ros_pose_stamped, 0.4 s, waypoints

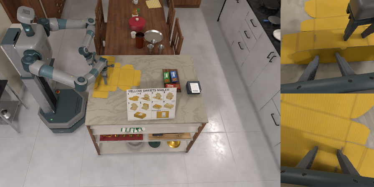R 617 -83 15, 0 0 -100, -2 -100 0, 70. L 542 49 50, 44 -2 -90, -3 -100 0, 60. Base. Camera 859 -1394 1637, 5 57 -82, 100 -4 3
right_pose: {position: {x: 0.6174, y: -0.0829, z: 0.0150}, orientation: {x: -1.000, y: 0.010, z: -0.001, w: 0.001}}
right_gripper: {position: 0.0697}
left_pose: {position: {x: 0.5415, y: 0.0489, z: 0.0500}, orientation: {x: 0.974, y: -0.015, z: 0.225, w: 0.004}}
left_gripper: {position: 0.0596}
base: {forward: 0.0000, left: 0.0000, turn_left: 0.000}

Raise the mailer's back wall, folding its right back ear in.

right_pose: {position: {x: 0.6479, y: -0.1570, z: 0.0456}, orientation: {x: -1.000, y: 0.010, z: 0.003, w: -0.005}}
right_gripper: {position: 0.0798}
left_pose: {position: {x: 0.5455, y: 0.0505, z: 0.0458}, orientation: {x: 0.974, y: -0.011, z: 0.226, w: 0.001}}
left_gripper: {position: 0.0589}
